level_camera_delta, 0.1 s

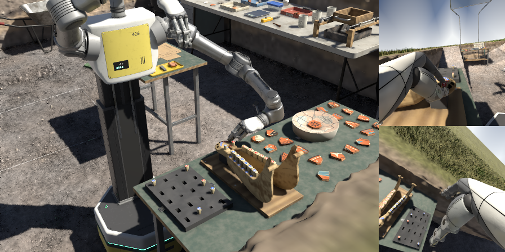R -57 451 1336, 0 100 0, 48 0 -88, 104, tips 9 -10 133, 25 112 135, 7 113 135, -11 113 131. L 144 969 1478, -70 71 -3, 46 48 75, 3, tips 16 -36 134, 18 -62 135, 7 -48 67, -11 -47 60. Base. Camera 1055, -2 52 85, 100 5 0

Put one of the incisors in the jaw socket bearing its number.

R500500500 L500501500500500500501t500501500i500500500m500500500r500501500 B500500500
